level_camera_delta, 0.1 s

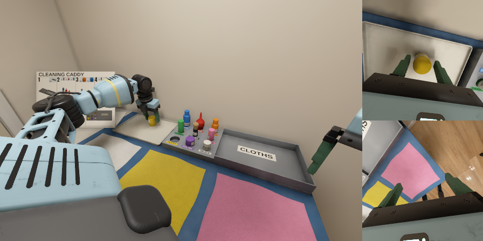R 284 205 131, 0 100 0, 57 0 -82, 110. L -156 369 657, 10 98 19, 90 -1 -43, 60. Base. Head 55 30. Camera 408, 0 50 87, 100 0 0

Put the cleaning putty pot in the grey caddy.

L500500500500500500496 E500500
